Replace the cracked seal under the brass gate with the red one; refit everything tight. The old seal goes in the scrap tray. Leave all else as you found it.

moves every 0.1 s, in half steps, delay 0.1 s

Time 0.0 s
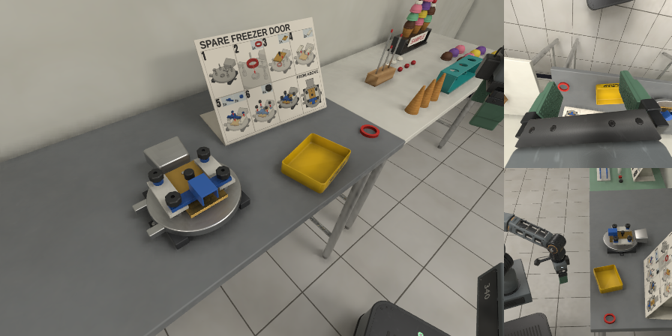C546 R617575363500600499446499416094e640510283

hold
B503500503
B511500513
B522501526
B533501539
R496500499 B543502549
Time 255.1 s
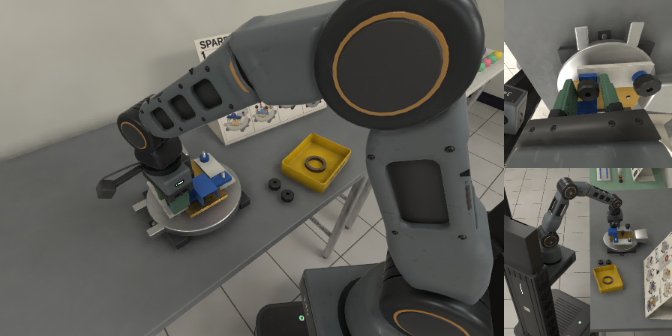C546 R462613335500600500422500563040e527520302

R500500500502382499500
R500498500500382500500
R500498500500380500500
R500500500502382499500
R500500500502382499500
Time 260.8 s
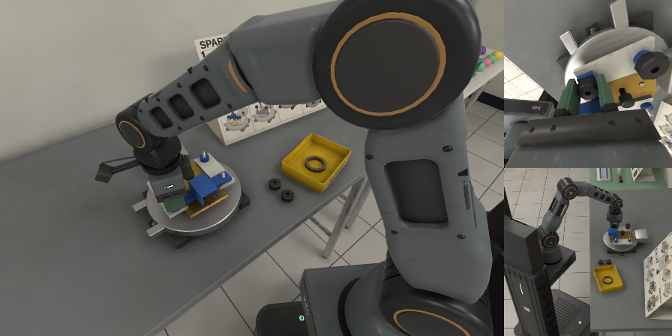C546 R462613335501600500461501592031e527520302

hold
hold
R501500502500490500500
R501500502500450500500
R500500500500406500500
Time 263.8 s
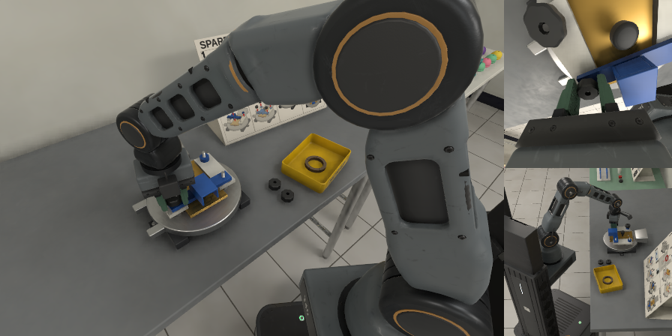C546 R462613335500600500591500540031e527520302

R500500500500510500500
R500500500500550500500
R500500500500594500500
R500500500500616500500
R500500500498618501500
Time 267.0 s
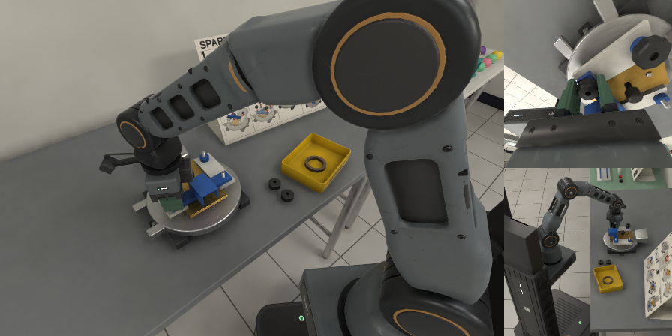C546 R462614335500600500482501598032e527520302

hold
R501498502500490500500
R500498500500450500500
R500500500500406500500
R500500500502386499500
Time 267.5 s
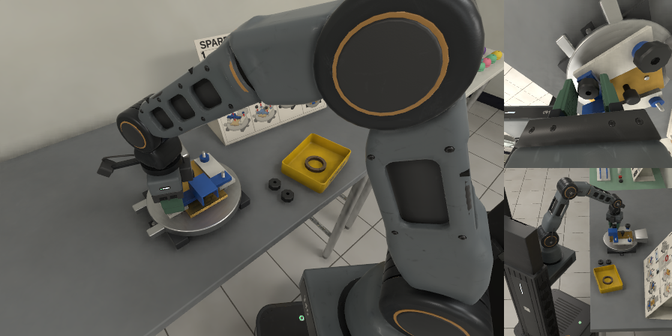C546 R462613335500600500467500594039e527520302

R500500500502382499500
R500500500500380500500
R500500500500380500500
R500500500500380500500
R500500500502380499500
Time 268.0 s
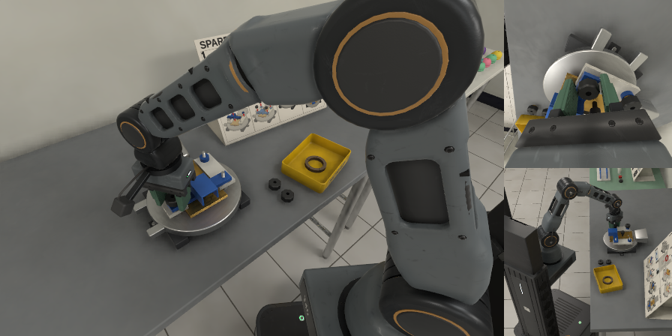C546 R462613335500600500401500514039e527520302

R500500500502380499500
R500500500500380500500
R500500500500380500500
R500500500502380499500
R500500500502380499500
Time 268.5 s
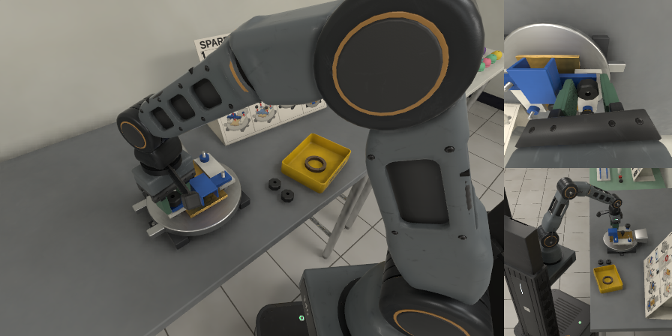C546 R462613335500600500444500417039e527520302

R500500500500380500500
R500500500500380500500
R500500500502382499500
R500500500502380499500
R500500500500382500500
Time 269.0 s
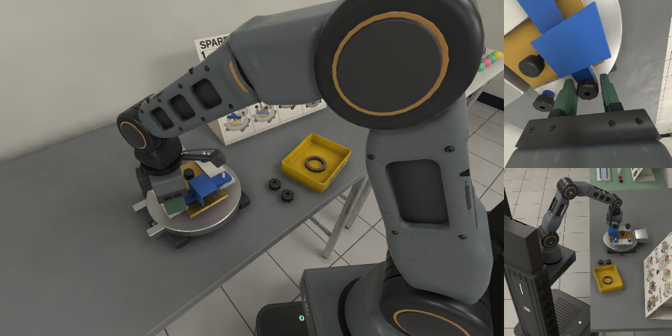C546 R462613335500600500551500414039e527520302

R500500500500382500500
R500500500502384499500
R500500500502404499500
R500500500500428500461
R500500500500460500500
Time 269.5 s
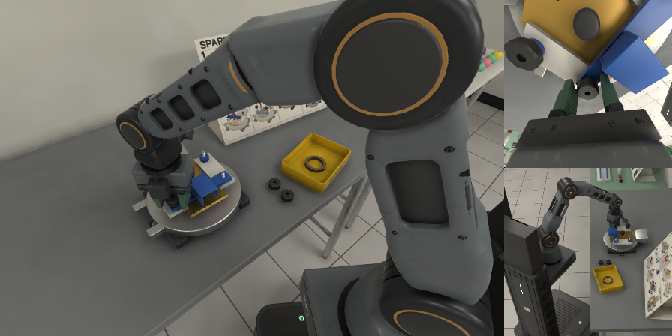C546 R462613335500600500600500501039e527520302

hold
hold
hold
hold
R500500500500508500500
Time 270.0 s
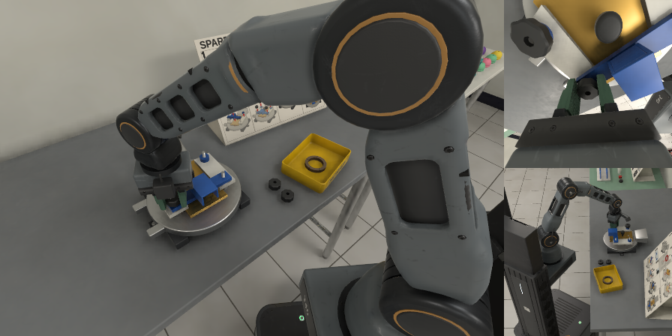C546 R462614335500600500598500518030e527520302

R500500500500550500500
R500500500498596501500
R500500500498616501500
R500500500498618501500
R500500500498620501500
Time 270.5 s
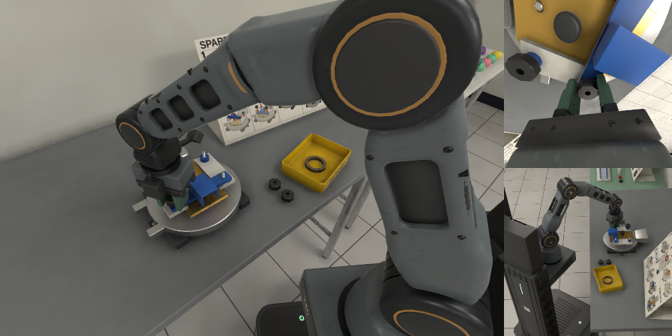C546 R462614335500600500592500461030e527520302

R502500499498620501500
R502500499499620503500
R502500499499620503500
R502500499498622501500
R502500499498620501500
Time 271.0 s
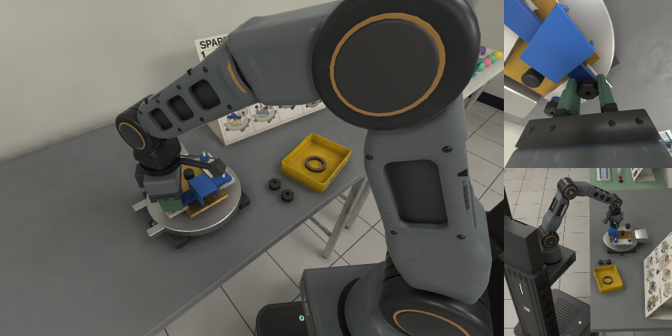C546 R461614335500600500505500400030e527520302

R502500499498620501500
R501500497499620503500
R501500497499620503500
R501500497499620503500
R501500497499620503500
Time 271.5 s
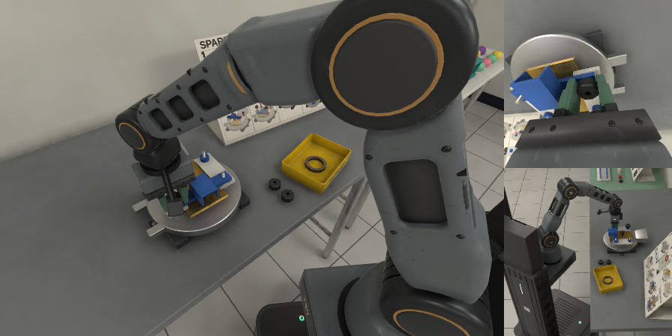C546 R462614335501600500412501452030e526520302

R501500497499620503500
R501500497499620503500
R499500498499622503500
R499500498499620503500
R499500498499620504500
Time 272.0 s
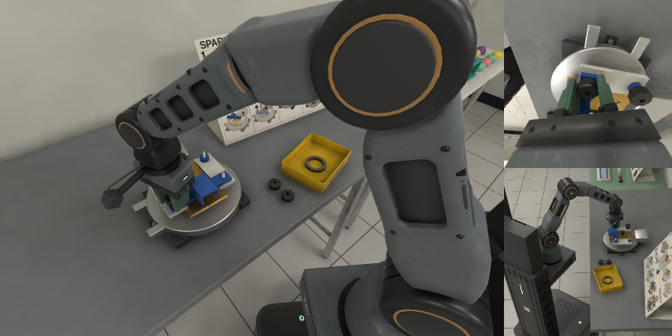C546 R462614335501600500419501559030e526520302

R499500498501620504500
R499500498501614502500
R499500498501574502500
hold
R502500499500508500500
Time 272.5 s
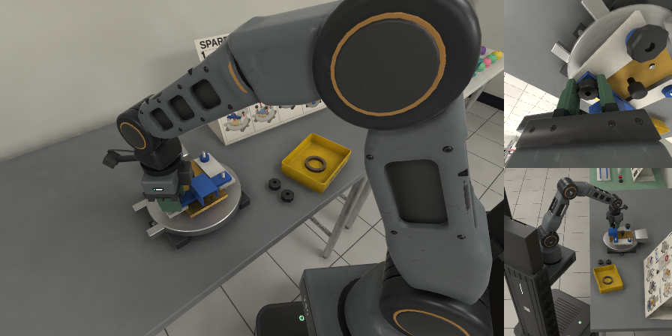C546 R462614335500600500497500600032e527520302

hold
R499500498500504500514
R499500498500504500509
hold
hold
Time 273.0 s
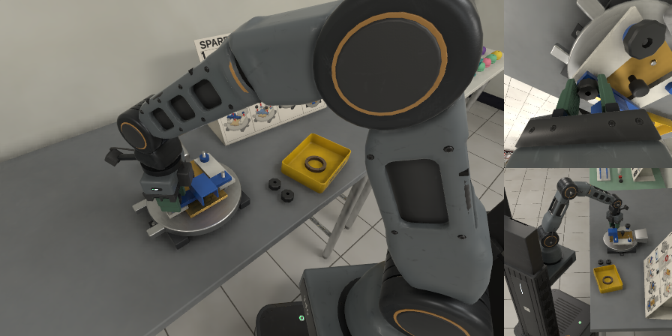C546 R462614335500600500504500600037e527520302

R501496502500500500500
R503476501500496500500
R506454500500486500500
R525442507500460500500
R548444514500436500500
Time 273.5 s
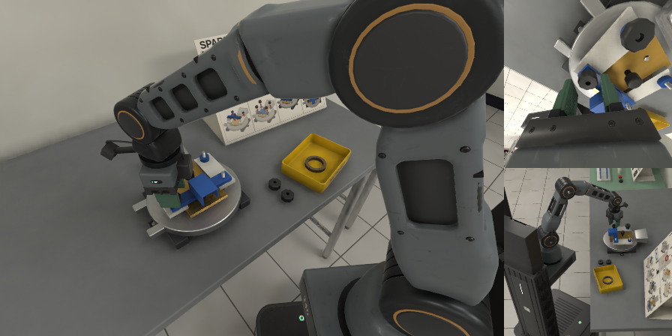C546 R463607335500600500496500600040e529518301

R574464521500422500500
R592486526501414497500
R597504529501412497500
R597514529502412499500
R596522527502412499500
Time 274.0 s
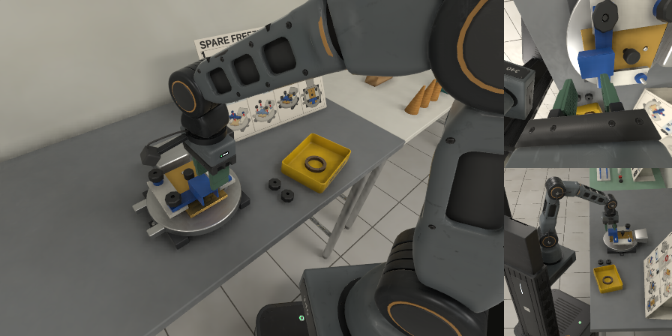C546 R485601342500600500428500569040e544513296

R594528527501412497500
R592532528501412497500
R592538528501410497500
R592542526501412497500
R587548525501412497500
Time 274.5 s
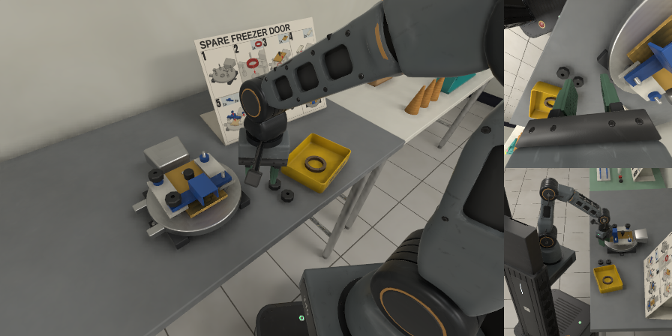C546 R510610349500600500400500494040e553511294

R576554523501418497500
R560556519501428497500
R535550512499454498500
R512540505499480498500
R500522500
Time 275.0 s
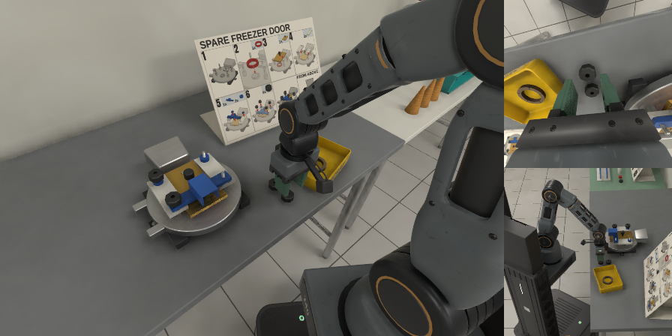C546 R525623354500600499421499438040e553512300

hold
R500500500
hold
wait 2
R501518502500502500500
R501536502501504502500
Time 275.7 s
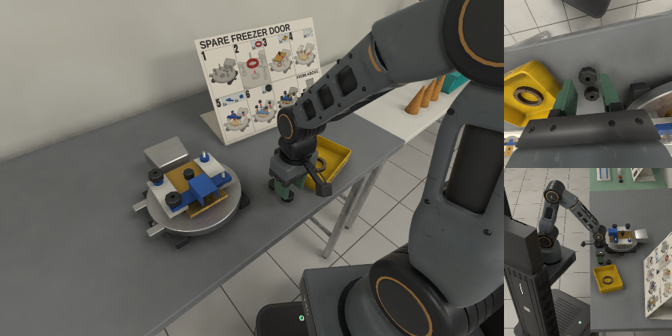C546 R525625354500600500422500438040e551512302

R501542502
R500534500
R500522500
hold
hold
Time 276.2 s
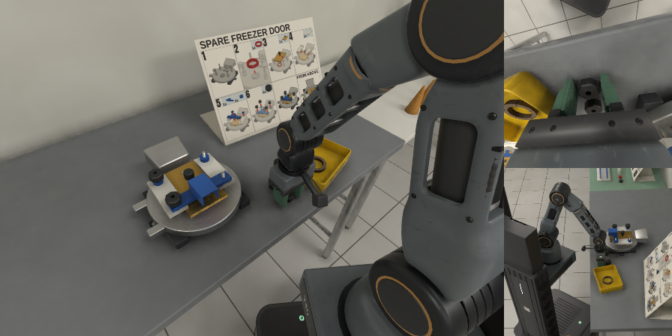C546 R525633354500600500421500439040e548515309

R500498500500500500460
hold
hold
hold
hold
hold
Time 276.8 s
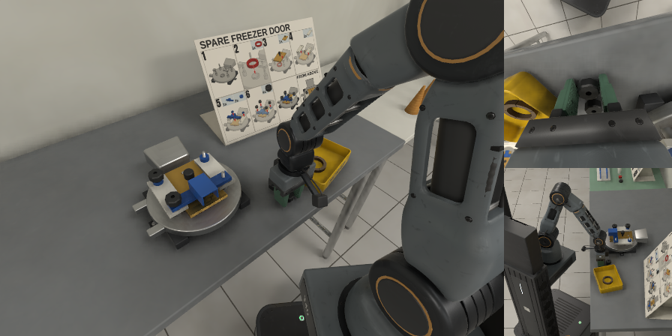C546 R525633354500600500421500439032e548515309

hold
hold
R496482499499476498500
R489462499499450498500
R477452499500424500500
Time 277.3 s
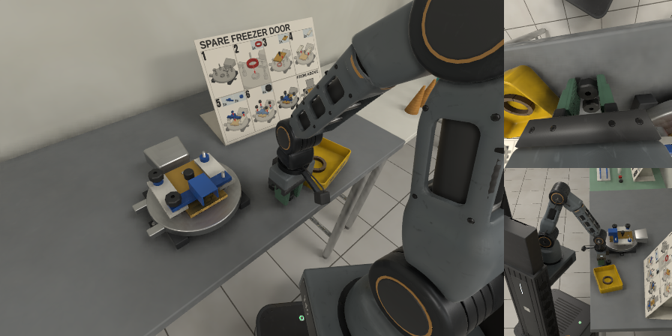C546 R524631354500600500429500430031e549514308

R467452502500406500500
R461456502500396500500
R456458501500394500500
R454460500500396500500
R454464500500396500500
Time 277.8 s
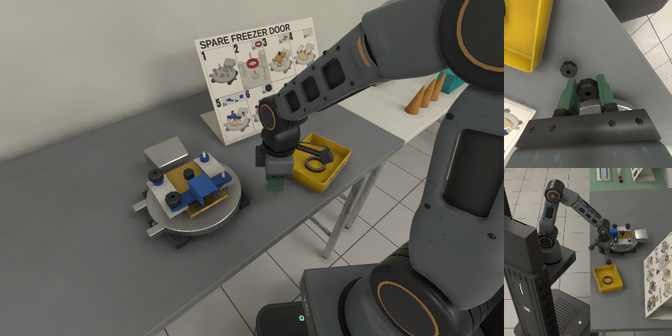C546 R515618354500600500511500401031e550512301

R452466500500394500500
R450466501500396500500
R448468501500396500500
R448470501500396500500
R446472502500396500500
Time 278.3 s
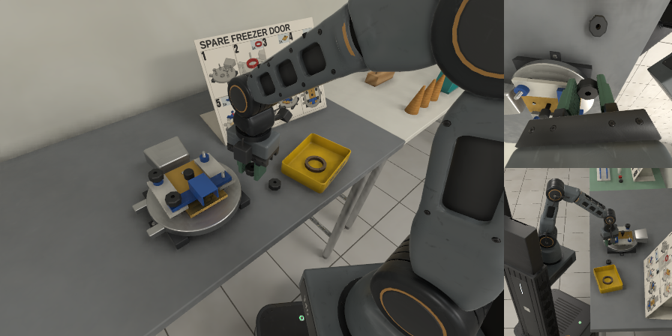C546 R501609354501600500589499454031e548513300

R446476500500396500500
R444486501500396500500
R448498501500402500500
R465512500500428500500
R485520500500458500500
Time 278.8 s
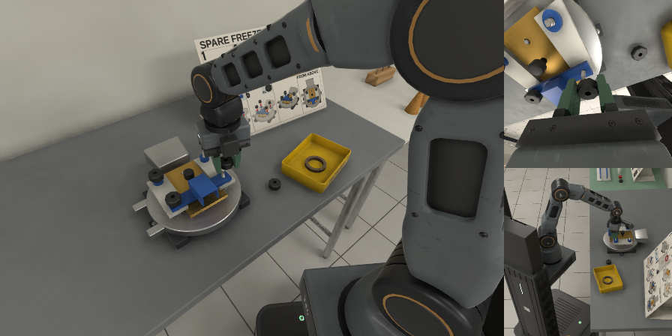C546 R487606354501600500590499544031e541515303

R496516501500482500500
hold
R500500500
hold
hold
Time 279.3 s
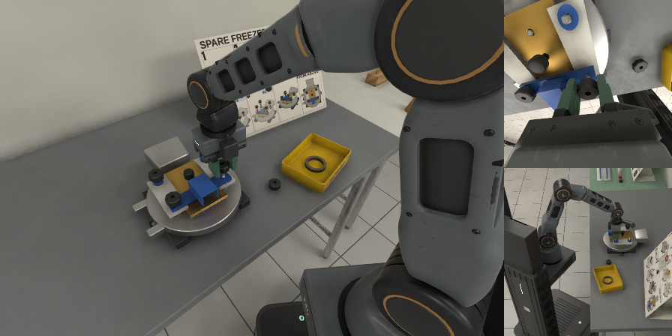C546 R486608354501600500583499555031e539516304

R500508500
R500514500
R500512500
hold
hold
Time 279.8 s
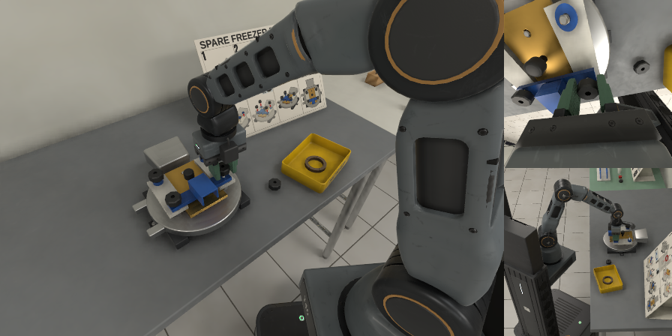C546 R486611354501600500584499555031e539516305

hold
R500510500
R500518500
R500514500
hold
hold
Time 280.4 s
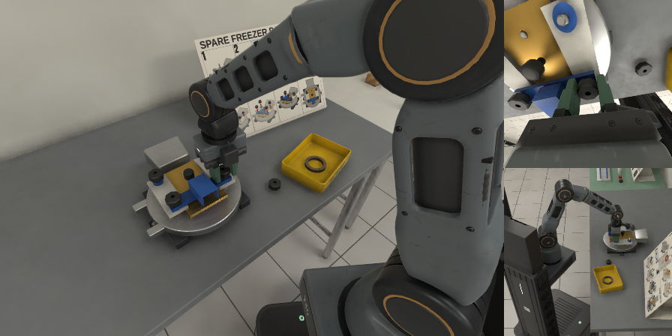C546 R486613354501600500584499555031e538516306

R500504500501548502500
R500504500500598500500
R500504500500618500500
R500504500498620501500
R500504500498622501500
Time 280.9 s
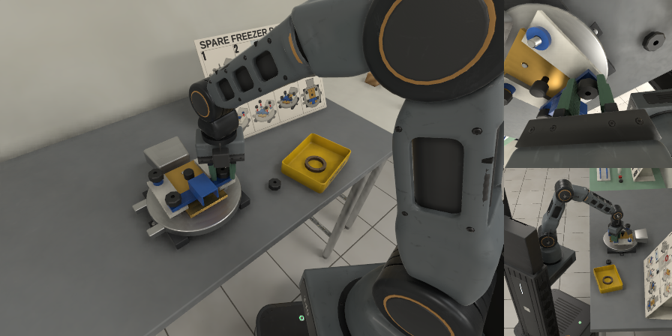C546 R486613354501600500600499501031e538516306

R500504500499622503500
R500504500499622503500
R500504500499622503500
R500504500501620502500
R500504500500620500500
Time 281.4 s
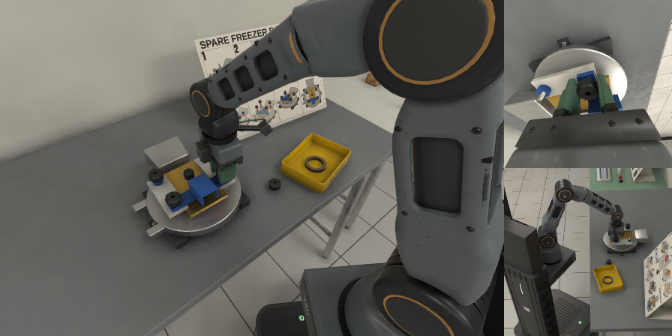C546 R486613354500600499554499416031e538516306

R500504500499622503500
R500504500501622502500
R500504500500622500500
R500504500498620501500
R500504500498620501500
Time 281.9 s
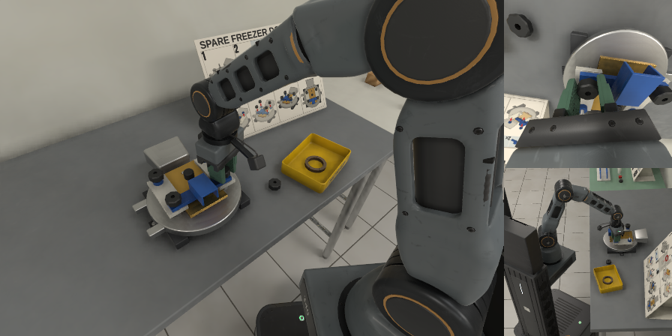C546 R486613354500600500438500422030e538516306

R500504500498620501500
R500504500499622503500
R500504500499622503500
R500504500499622503500
R500504500499620503500
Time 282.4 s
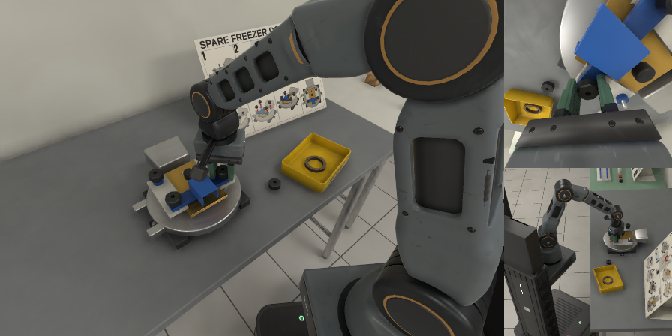C546 R486613354500600500403500522030e538516306

R500504500499620503500
R500504500501614502500
R500504500501570502500
R500504500501528502500
R500504500501506502500
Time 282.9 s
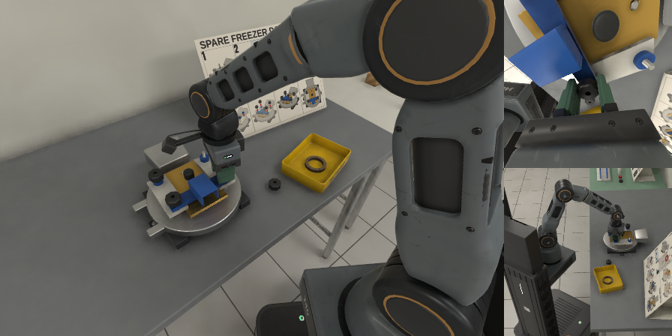C546 R486613354501600500462500593030e538516306

hold
R500504500501500502515
R500504500501500502509
hold
hold
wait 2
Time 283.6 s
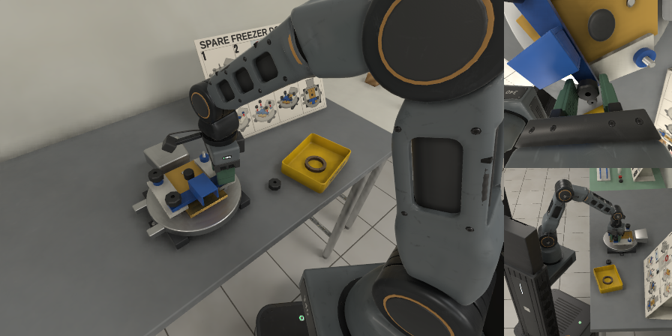C546 R486613354501600500465500594042e538516306

R500498500500492500500
R500500500500450500500
R500500500500406500500
R500500500500386500500
R500498500502382499500
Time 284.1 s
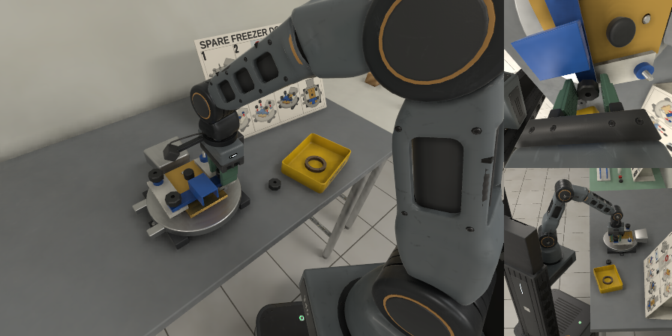C546 R486613354500600500434500575039e538516306

R500500500502380499500
R500500500499380498500
R500500500499380498500
R500500500500382500500
R500500500502382499500
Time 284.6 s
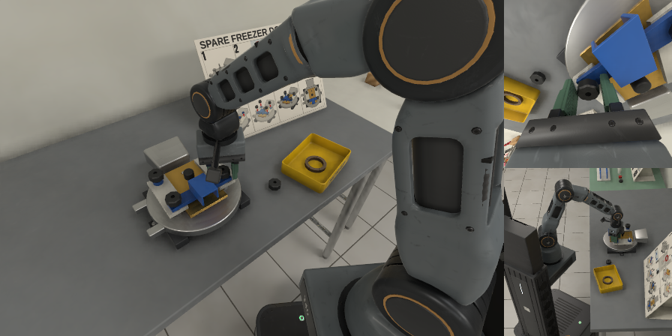C546 R486613354500600500403500474039e538516306

R500500500502380499500
R500500500499378498500
R500498500499380498500
R498500501502382499500
R500500500502380499500
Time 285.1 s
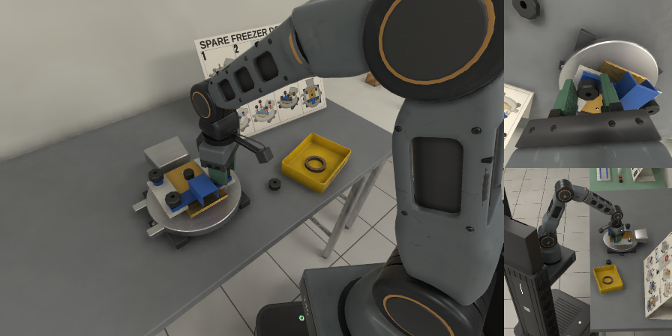C546 R486613354500600500481500402039e538516306

R500500500500380500500
R500498500500382500500
R500500500502380499500
R500500500502380499500
R500500500499382498500
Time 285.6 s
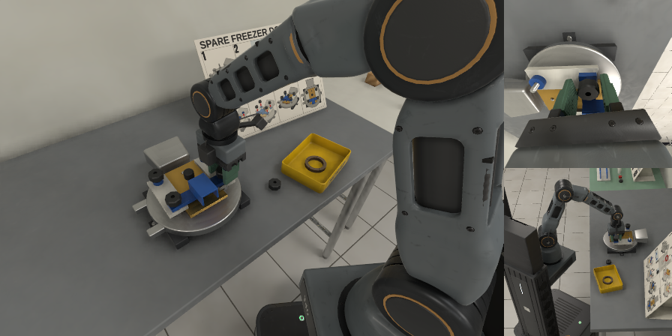C546 R486613354500600500580500440039e538516306

R500500500499384498500
R500500500500404500500
R500500500501428502461
R500500500500460500500
hold
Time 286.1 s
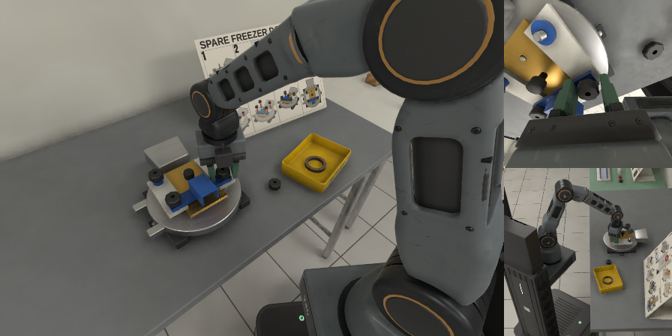C546 R486613354500600500596500530039e538516306

hold
hold
hold
R500500500500508500500
R500500500501550502500
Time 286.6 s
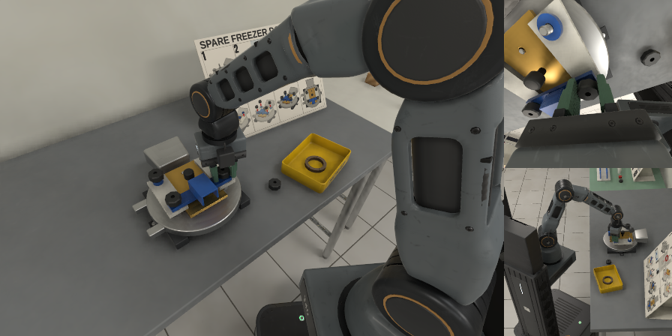C546 R486613354500600499594500535031e538516306

R500500500501594502500
R500500500500616500500
R500500500500620500500
R500500500501620502500
R500500500501620502500
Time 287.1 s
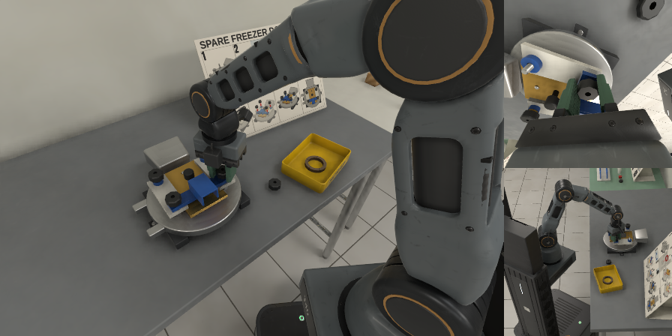C546 R486613354501600500590499457030e538516306

R500500500501620502500
R500500500501620502500
R500500500501620502500
R500500500501620502500
R500500500501620502500
